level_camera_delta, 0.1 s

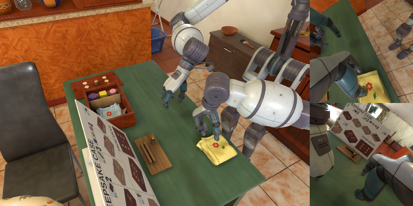R 86 601 670, 0 100 1, -83 1 -56, 34, tips 22 21 153, 22 95 155, 9 55 93. L 230 650 525, 29 87 -40, 51 -49 -71, 33, tips 21 -21 153, 22 -95 154, 9 -54 93. Base. Camera 695, 0 67 74, 100 0 0

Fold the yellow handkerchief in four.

R500500500500500500499t500500500i500500500m500500500 L497501509508500506500t500501501i500501500m500500500 B500500500
